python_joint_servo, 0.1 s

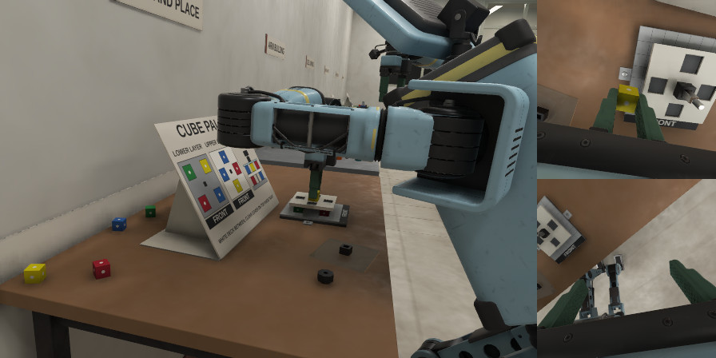R joints 154 57 -81 112 -58 115 -117, 393 -286 331, 0 0 -100, 0 -100 0, 110. L joints 123 24 -89 115 90 -92 112, 422 56 87, 2 1 -100, 36 -93 0, 24. Torso joints 330. Base. Camera -92 866 352, 62 -75 -24, -76 -65 5
right.servo_j([2.687, 1.003, -1.407, 1.953, -1.014, 2.011, -2.038])
right.gripper.move(0.110)
left.servo_j([2.151, 0.424, -1.547, 2.009, 1.579, -1.603, 1.955])
left.gripper.move(0.024)
torso.move(0.330)
base.move(0.000, 0.000, 0.000)

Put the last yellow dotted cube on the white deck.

left.servo_j([2.145, 0.266, -1.541, 1.876, 1.572, -1.611, 2.024])
left.gripper.move(0.000)
